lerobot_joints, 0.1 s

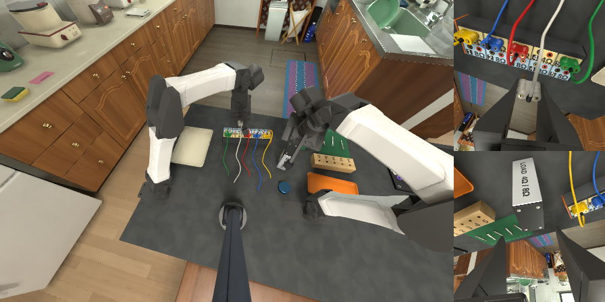R joints 33 -22 116 67 112 47, 264 -208 151, 46 -15 -88, 30 95 -1, 75. L joints 42 27 71 66 98 46, 377 7 121, 30 -9 -95, -8 99 -12, 31. Camera -92 9 631, 53 7 -85, 13 -99 0
{"right_j1.pos": 33.3, "right_j2.pos": -21.8, "right_j3.pos": 116.2, "right_j4.pos": 66.8, "right_j5.pos": 112.4, "right_j6.pos": 46.6, "right_grip.pos": 100, "left_j1.pos": 41.6, "left_j2.pos": 26.9, "left_j3.pos": 71.1, "left_j4.pos": 65.6, "left_j5.pos": 97.6, "left_j6.pos": 46.0, "left_grip.pos": 42}

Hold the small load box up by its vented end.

{"right_j1.pos": 33.4, "right_j2.pos": -21.8, "right_j3.pos": 116.5, "right_j4.pos": 65.7, "right_j5.pos": 113.3, "right_j6.pos": 48.4, "right_grip.pos": 100, "left_j1.pos": 41.6, "left_j2.pos": 26.9, "left_j3.pos": 71.1, "left_j4.pos": 65.6, "left_j5.pos": 97.6, "left_j6.pos": 46.0, "left_grip.pos": 28}
